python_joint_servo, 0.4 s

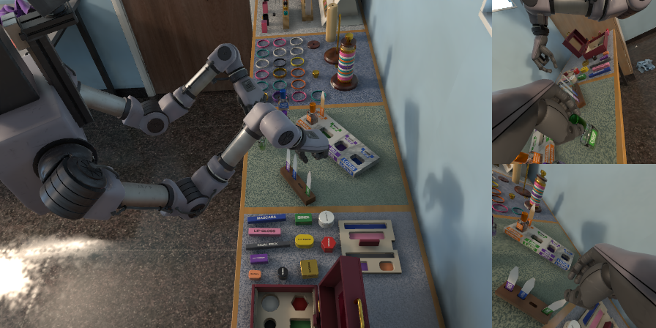R joints 33 -9 95 -8 -89 -1, 621 -216 188, 3 1 -100, 100 0 3, 18, tips 15 30 124, 22 63 125, 5 64 125, -11 40 66, -27 38 60. L joints 39 -9 81 39 -107 -65, 576 64 146, 1 -14 -99, -6 99 -14, 13, tips 15 -32 124, 22 -60 125, 5 -61 125, -11 -55 122, -30 -56 110. Torso joints 461. Base. Camera 173 -833 1083, 24 60 -77, 87 -48 -11
right.servo_j([0.573, -0.151, 1.662, -0.140, -1.561, -0.011])
right.gripper.move(0.018)
right.move_thumb(0.015, 0.030, 0.124)
right.move_index(0.022, 0.063, 0.125)
right.move_middle(0.005, 0.064, 0.125)
right.move_ring(-0.011, 0.040, 0.066)
right.move_little(-0.027, 0.038, 0.060)
left.servo_j([0.674, -0.162, 1.414, 0.686, -1.868, -1.129])
left.gripper.move(0.013)
left.move_thumb(0.015, -0.032, 0.124)
left.move_index(0.022, -0.060, 0.125)
left.move_middle(0.005, -0.061, 0.125)
left.move_ring(-0.011, -0.055, 0.122)
left.move_little(-0.030, -0.056, 0.110)
torso.move(0.461)
base.move(0.000, 0.000, 0.000)

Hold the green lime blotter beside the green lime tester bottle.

right.servo_j([0.501, -0.135, 1.666, -0.142, -1.496, 0.004])
right.move_little(-0.027, 0.038, 0.059)
left.gripper.move(0.000)
left.move_thumb(0.018, -0.055, 0.116)
left.move_index(0.021, -0.048, 0.121)
left.move_middle(0.005, -0.050, 0.121)
left.move_ring(-0.012, -0.055, 0.122)
